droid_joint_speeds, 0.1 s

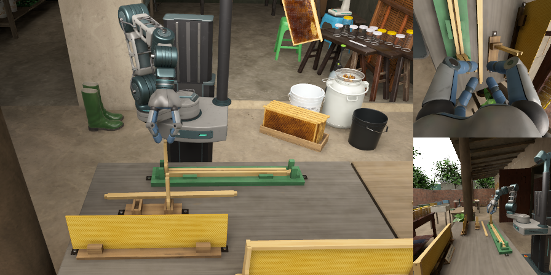R joints 48 -88 -24 133 23 46 58, 463 -13 185, 45 3 -89, 70 -63 34, 34, tips 0 -27 157, 27 0 157, 0 26 157, -27 0 157. Torso joints 510. Base. Camera 1444 184 833, -84 -5 -54, -7 100 2

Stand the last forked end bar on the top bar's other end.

[-0.16, 0.67, 0.67, -0.73, -0.30, -0.01, -0.24, 0.79, 0.000, 0.000, 0.000, 0.000, 0.000, 0.000, 0.000, 0.000, 0.000, 0.000, 0.000, 0.000, 0.000, 0.000, 0.000, 0.00]
